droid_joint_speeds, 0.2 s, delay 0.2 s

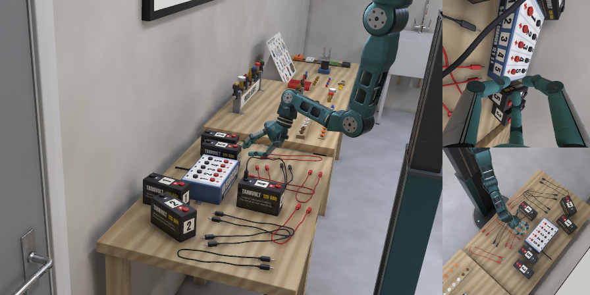R joints 27 0 100 19 -97 -20, 476 -83 147, 77 14 -63, 64 -25 73, 26, tips 0 -21 153, 19 11 153, -18 11 153. Torso joints 843. Base. Camera 99 1633 888, 25 -89 -39, -95 -30 6

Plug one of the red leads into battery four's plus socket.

[0.13, -0.02, -0.46, 0.48, 0.27, 0.72, 0.82, 0.000, 0.000, 0.000, 0.000, 0.000, 0.000, 0.000, 0.000, 0.000, 0.000, 0.000, 0.000, 0.00]
